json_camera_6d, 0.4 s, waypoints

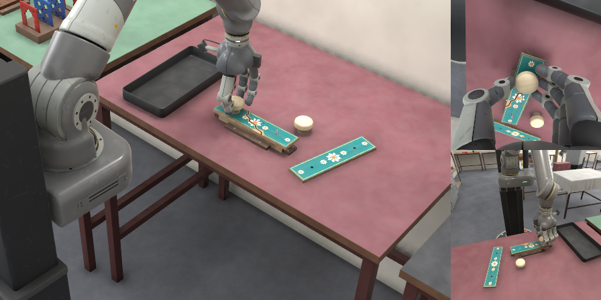R 23 -129 1938, -3 78 63, 43 -56 71, 43, tips 0 -32 176, 30 26 177, 0 34 179, -30 25 177. Base. Camera 1988, 3 -78 -63
{"arm": {"position": [0.023, -0.129, 1.938], "rotation": [-0.904, -0.289, 0.316, 0.427, -0.559, 0.711], "gripper": 0.043, "thumb": [0.000, -0.032, 0.176], "index": [0.030, 0.026, 0.177], "middle": [0.000, 0.034, 0.179], "ring": [-0.030, 0.025, 0.177]}, "base": [0.000, 0.000, 0.000]}

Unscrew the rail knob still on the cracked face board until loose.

{"arm": {"position": [0.024, -0.129, 1.938], "rotation": [-0.884, 0.273, -0.380, -0.467, -0.567, 0.679], "gripper": 0.028, "thumb": [0.000, -0.027, 0.175], "index": [0.030, 0.027, 0.177], "middle": [0.000, 0.024, 0.177], "ring": [-0.030, 0.025, 0.177]}, "base": [0.000, 0.000, 0.000]}
